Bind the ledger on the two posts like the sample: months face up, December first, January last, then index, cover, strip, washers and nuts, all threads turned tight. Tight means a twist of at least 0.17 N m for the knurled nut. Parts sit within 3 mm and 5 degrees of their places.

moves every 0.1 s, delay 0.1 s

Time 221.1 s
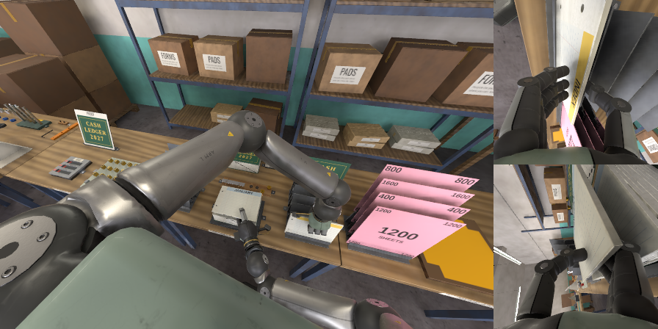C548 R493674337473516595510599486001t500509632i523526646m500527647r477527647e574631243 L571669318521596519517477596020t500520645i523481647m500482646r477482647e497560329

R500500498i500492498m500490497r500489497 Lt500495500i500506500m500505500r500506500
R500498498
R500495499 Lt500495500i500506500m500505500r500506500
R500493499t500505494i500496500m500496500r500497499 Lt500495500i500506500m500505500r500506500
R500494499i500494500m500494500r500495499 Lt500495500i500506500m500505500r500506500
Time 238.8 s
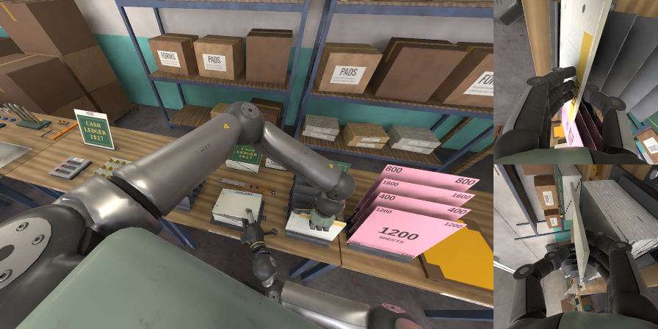C548 R503676333477525594507597476022t500481638i523517648m500521646r477522647e581630240 L570661318521596517517480596002t500511644i523492647m500492646r477491647e496556330

R535500478i500503498 L485457494501500500500
R528498475i500504499 L477455498r500515493
R516495474501499500500i500503500r500499500e522493488 L473459502502500500500
R507494475500497500500i500501501 L472464504502499499500t500479488i500514494m500513494
R503495483500497500500t500498502 L477473503502499499500
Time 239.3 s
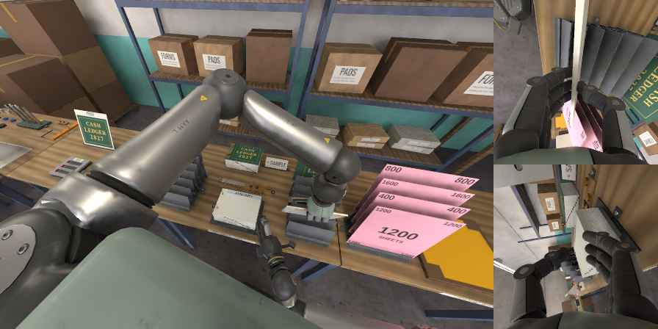C548 R517674320478524595507597477024t500481638i523519645m500522646r477524648e594626231 L560639317522596518517478596000t500509642i523491647m500491646r477491647e486541335

R500498493t500496505i500500501 L486484501501500500500
Rt500495505 L494493500
Rt500495504 L498497500t500480490i500515493m500514493r500515493
Rt500497503
Rt500498502
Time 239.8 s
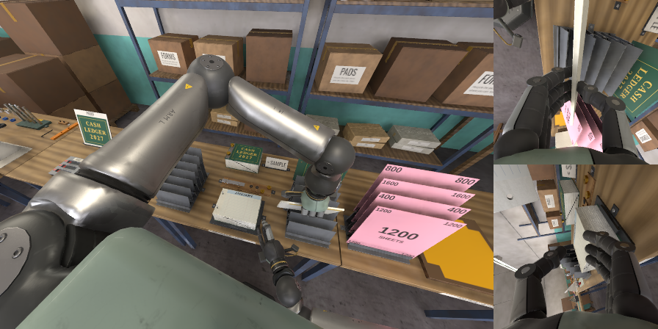C548 R518674318477524594507597477029t500476643i523520647m500522646r477523648e598625229 L555633318522596519517477596000t500509642i523491647m500491646r477491647e480536337

hold
Rt500499501
hold
R499500499
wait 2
R498498498502498500500t500501500i500504500m500501501r500501499 L495495502498499500500t500481490i500516492m500515493r500516492
R498497497504496500500t500499500i500506500m500503501r500503499 L490491507495497499500
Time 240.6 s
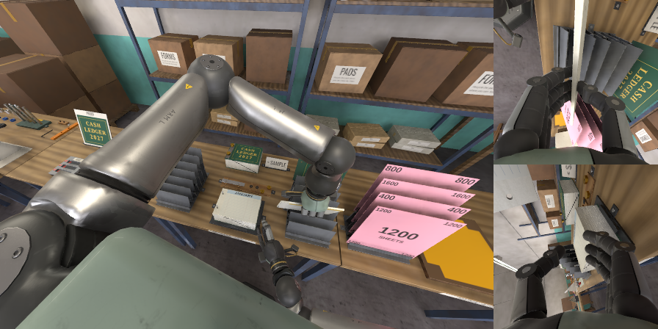C548 R518674317476524594507597477031t500474645i523520647m500522646r477523648e597625229 L555633318522596519517477596000t500509643i523491647m500491646r477491647e480536337

R498495496508494500500 L482486514490496498500e463496512
R497493494511491501500r500502500 L475481519486494498500
R497491493512490501500 L471478522484493498500
R497491492512489501500 L471477523483493497500
R498491492513489501500 L471476524482492497500
